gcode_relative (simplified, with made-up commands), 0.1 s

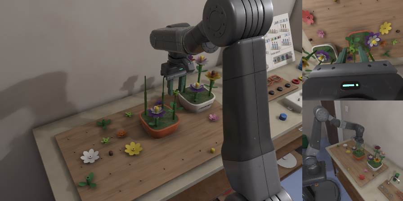R 582 56 225, 0 0 -100, -30 95 0, 36. Base. Camera -200 301 794, 78 -15 -60, -19 -98 0

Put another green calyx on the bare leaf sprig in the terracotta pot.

G91 G1 X0.1 Y0.1 Z-3.4 A0.0 B0.0 C0.0 S34.5
